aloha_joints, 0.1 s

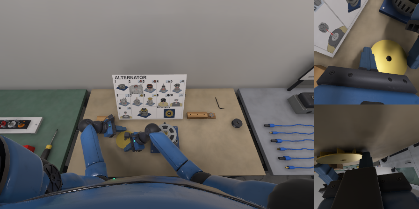R joints -43 6 78 44 -72 103, 305 196 21, -27 65 -71, -93 -36 2, 0. L joints 31 -3 90 45 -94 80, 424 239 22, 27 -66 -71, -93 -36 -2, 0. Torso joints 787. Base. Camera 99 5 849, 53 4 -84, 8 -100 0
[0.538, -0.057, 1.566, 0.777, -1.633, 1.396, 0.00, -0.750, 0.113, 1.367, 0.768, -1.258, 1.795, 0.00, 0.787, 0.000, 0.000, 0.000]

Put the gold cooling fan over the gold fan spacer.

[0.534, -0.062, 1.582, 0.777, -1.663, 1.411, 0.00, -0.749, 0.114, 1.385, 0.756, -1.253, 1.805, 0.00, 0.787, 0.000, 0.000, 0.000]
